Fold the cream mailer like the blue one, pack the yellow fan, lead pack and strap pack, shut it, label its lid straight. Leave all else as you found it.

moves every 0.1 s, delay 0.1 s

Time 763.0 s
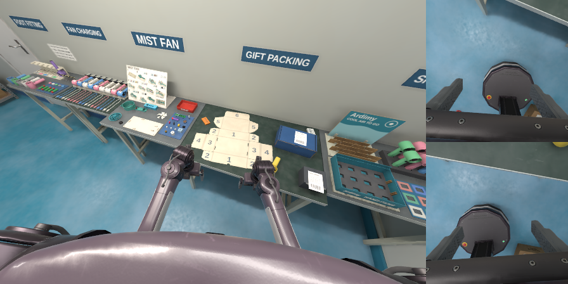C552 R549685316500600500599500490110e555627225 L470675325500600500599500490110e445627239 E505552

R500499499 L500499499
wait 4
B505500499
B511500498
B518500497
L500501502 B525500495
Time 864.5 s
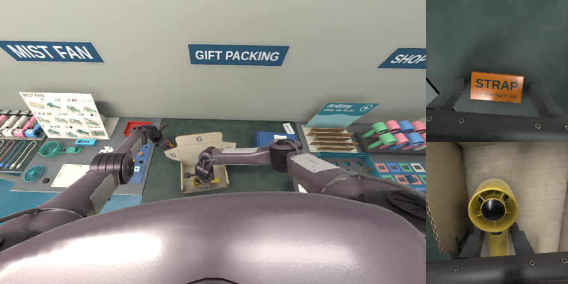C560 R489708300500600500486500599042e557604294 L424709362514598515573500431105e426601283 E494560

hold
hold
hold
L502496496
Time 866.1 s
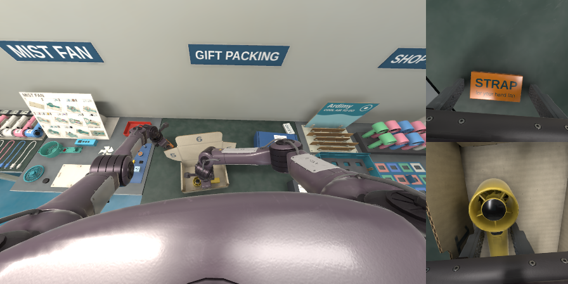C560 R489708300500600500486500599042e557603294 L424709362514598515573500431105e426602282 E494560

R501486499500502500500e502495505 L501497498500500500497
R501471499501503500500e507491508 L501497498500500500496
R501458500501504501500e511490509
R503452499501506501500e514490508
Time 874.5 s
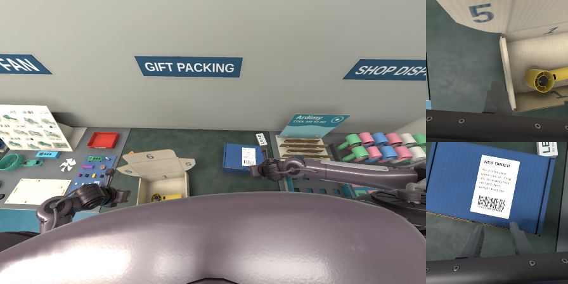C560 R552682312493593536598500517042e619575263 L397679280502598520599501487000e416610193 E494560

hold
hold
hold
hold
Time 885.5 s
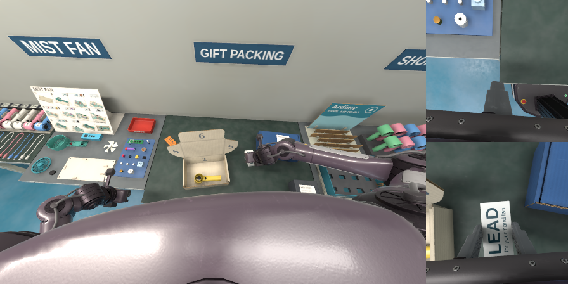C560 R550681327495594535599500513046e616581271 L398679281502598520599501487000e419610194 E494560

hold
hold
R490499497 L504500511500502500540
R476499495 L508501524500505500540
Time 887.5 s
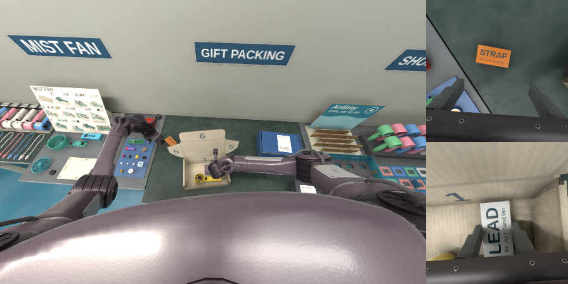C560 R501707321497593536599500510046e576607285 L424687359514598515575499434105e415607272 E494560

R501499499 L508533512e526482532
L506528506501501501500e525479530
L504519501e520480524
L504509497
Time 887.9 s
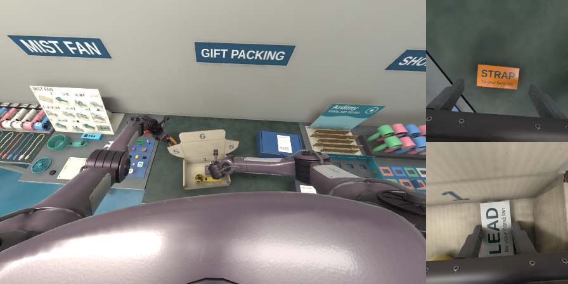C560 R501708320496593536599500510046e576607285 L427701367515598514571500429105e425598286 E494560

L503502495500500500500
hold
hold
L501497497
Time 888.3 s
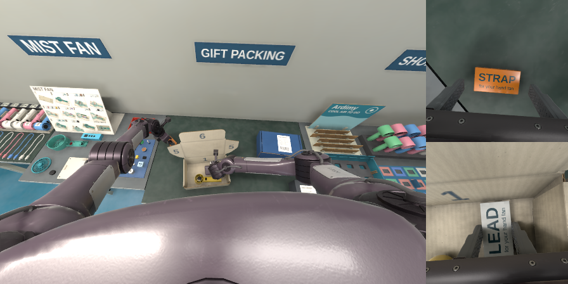C560 R501708321496593536599500510046e576607285 L428704367515598514570500429105e428595289 E494560

hold
hold
hold
hold
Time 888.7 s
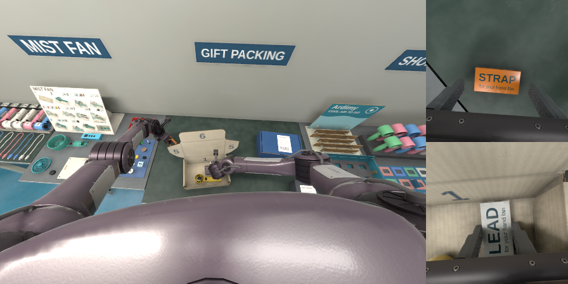C560 R501708321496593536599500510046e576607285 L428704367515598514570500429105e428595289 E494560

hold
hold
hold
hold
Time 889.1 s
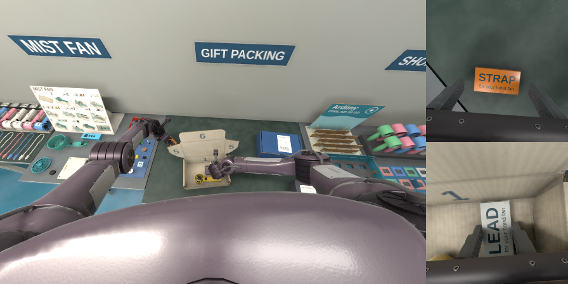C560 R501708321496593536599500510046e576607285 L428704367515598514570500429105e428595289 E494560

hold
hold
hold
R500500499500501500511 L501500496505500495497e493512489
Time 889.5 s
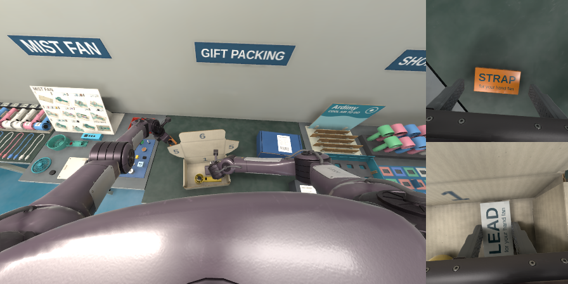C560 R501708321496593536599500510046e576607285 L428704367515598514570500429105e428595289 E494560

L501502496510500491500e489519481
R500499499 L499505497509500492500e494506492
L501506501506500495500e503493507
L506508500504500497500e507495507
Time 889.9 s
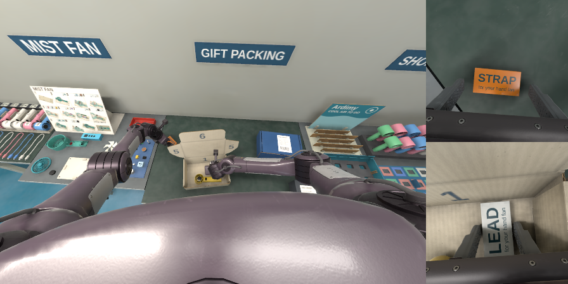C560 R501708321497593536600500509057e576607285 L428705367524594524571500429102e425600284 E494560

L507505497e505500501
L503501496500500500500
hold
L501497497500500500497
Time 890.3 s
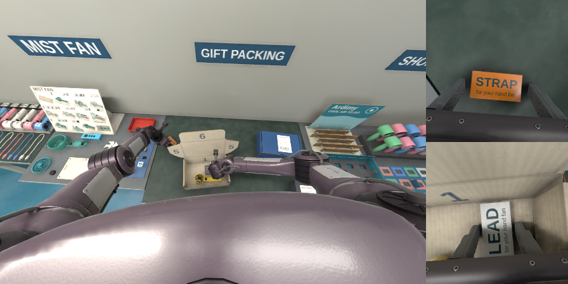C560 R501708321497593535600500509057e576607285 L429709368526593527570500429102e427599286 E494560

L500497497500500500497
hold
hold
hold
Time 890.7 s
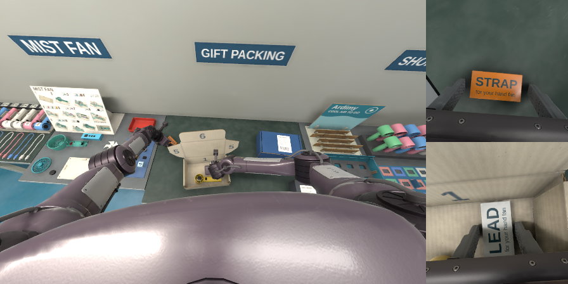C560 R501708321497593535600500509057e576607285 L429709368527593527570500429099e427599286 E494560

hold
hold
R501500498 L500497496
hold
hold
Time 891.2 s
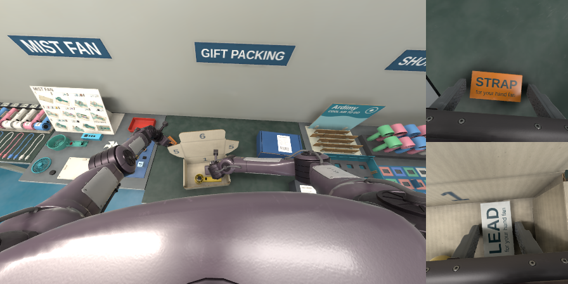C560 R501708321497593536600500509057e576607285 L429709368527593527570500429099e427599286 E494560

R500499499
hold
L501496497500500500497
L501496497500500500496
hold
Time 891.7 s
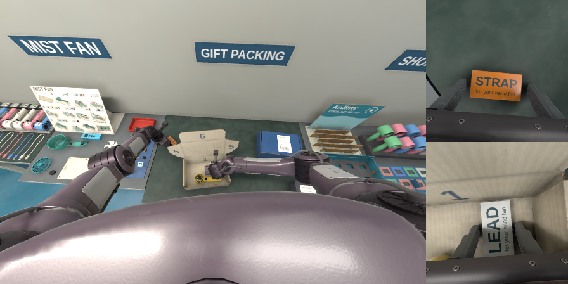C560 R501708320497593535600500509057e576607285 L429709368527593526570500429099e427599286 E494560

L501497497500500500497
hold
L501497497501500500497
hold
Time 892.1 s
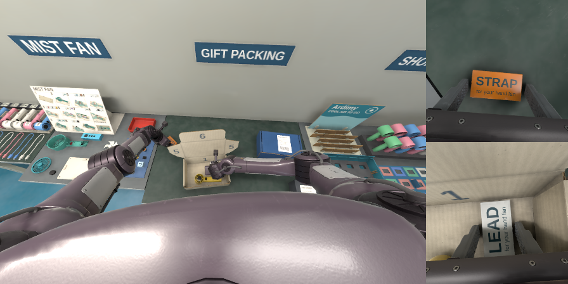C560 R501708320497593535600500509057e576607285 L429709368527593526570500429089e427598286 E494560

L501497497500500501497
L502497497
L502497497500500500497
hold
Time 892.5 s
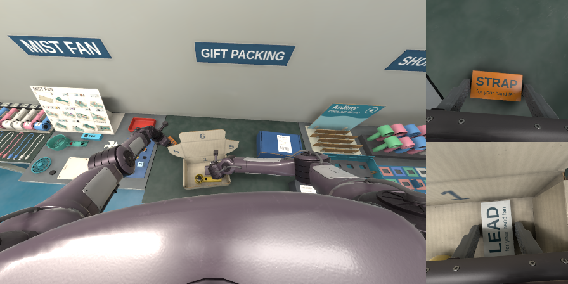C560 R501708320497593535600500509057e576607285 L429709368526593527570501429083e427599286 E494560

L501497497500500500497
hold
L501497497500500500497
hold
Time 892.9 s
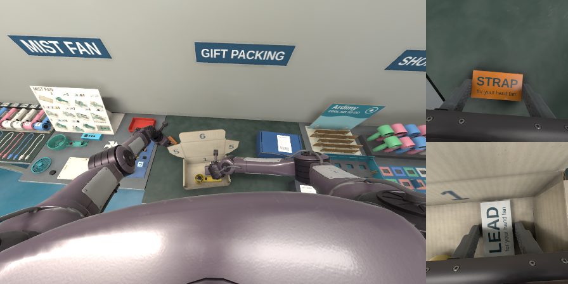C560 R501708320497593535600500509057e576607285 L429709368526593527570500429080e427599286 E494560

hold
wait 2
R501491498501498501500 L497489497e497512487
R501483497501496501500 L497481495e494523476
R501478497500495500500 L499478490e493522473
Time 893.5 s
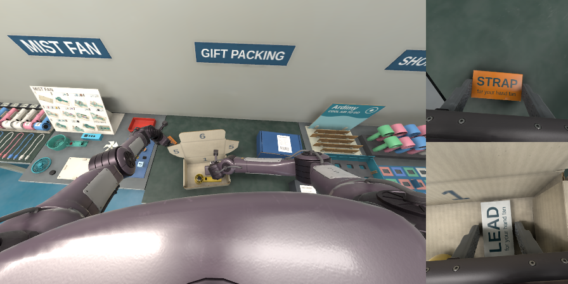C560 R501706320496593536599500511057e577606285 L428707368526593527571500429079e426601283 E494560

R500469496500493501500 L496471486e491520471
R501460496501490501500 L492464481e491518469
R505458496502487501500 L488465472
R509460497502485502500 L486471463
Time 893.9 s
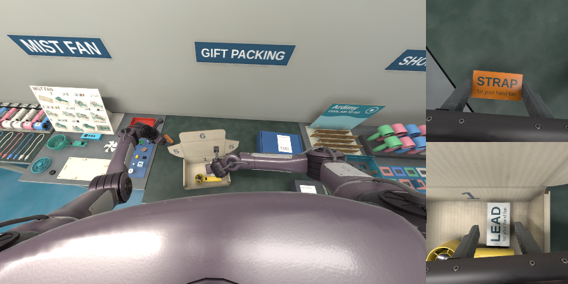C560 R502693319491593536598501522057e585602286 L426695363526593527571500429079e423612268 E494560

R514469499502484502500 L485477457
R518478501502483502500e528473502 L485481454
R520484501501482502500 L488485452500497499500
R520486502501482502500 L493489451500494499500
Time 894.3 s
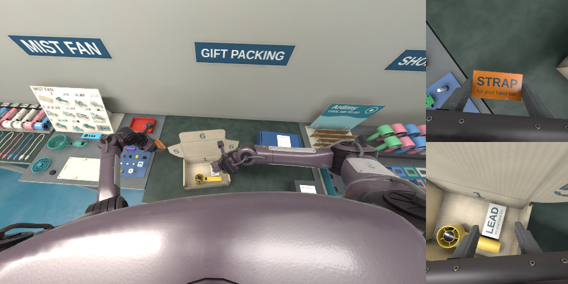C560 R507679319479591535589503545057e597592286 L419685346526593527571501429079e422619252 E494560

R519487502502483503500 L498493449500492499500e516511458
R520488501502483503500 L502497448500489500500e522509454
R520487501502483502500 L508499450500486500500e526505450
R520487502502482502500 L514500453500485499500e530499448
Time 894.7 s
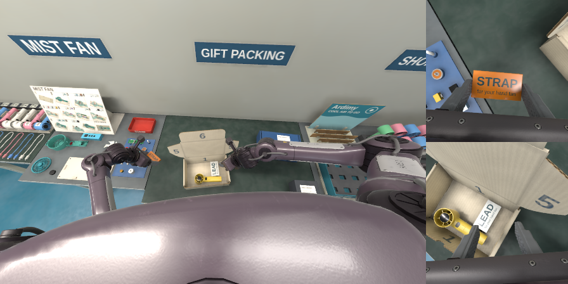C560 R516673320467590530574505567057e609581283 L417681324523593530579501439079e429623232 E494560

R519488502502482502500 L525500465500485499500
R519487502502483502500 L538501482500484500500
R519487502501483502500 L546500496500484500500
R519487503501483503500 L549499504500485500500
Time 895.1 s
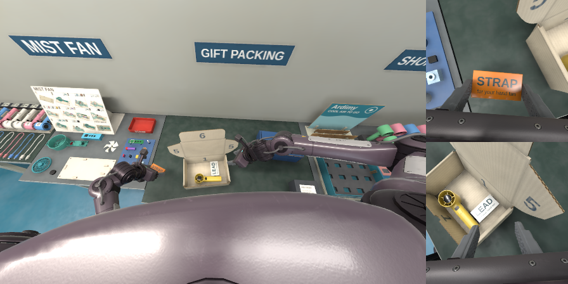C560 R525667321456587521550504586057e617571277 L430681309514593535592500462079e443620207 E494560

R519488503502483502500 L551500507500486500500
R518487503502483502500 L550500507500485500500
R516488506501482502500 L549500506500485500500
R515490510502482502500 L549500506501485500500
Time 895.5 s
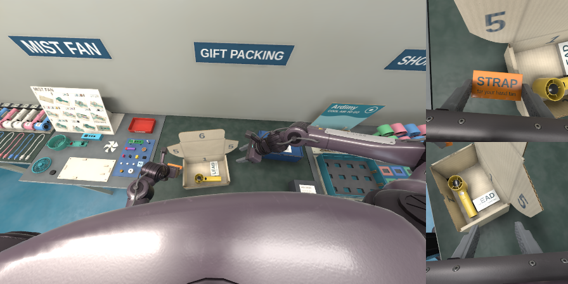C560 R532662323449585512529503596057e619567274 L450681312507593537598500480079e435618203 E494560

R511493518502483502500 L549503506500486499500
R507495524502483502500 L549506506500486499500
R503497525501485502500 L537518507500489500500
R501499522501488501500e485502523 L520534508500493500500
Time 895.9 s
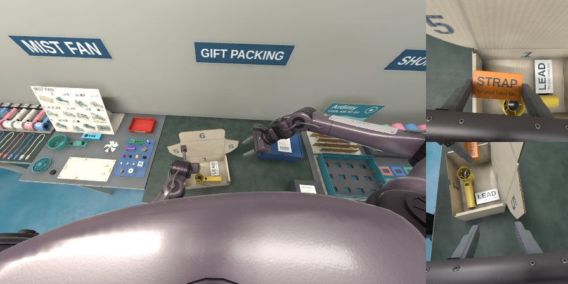C560 R538659330445583500502501600057e618566278 L472683315499593538600500502079e425622219 E494560

R499499513501493500500e489499517 L509542506
R498498504 L502540503501499499500
L500534501
L500527500500500500500
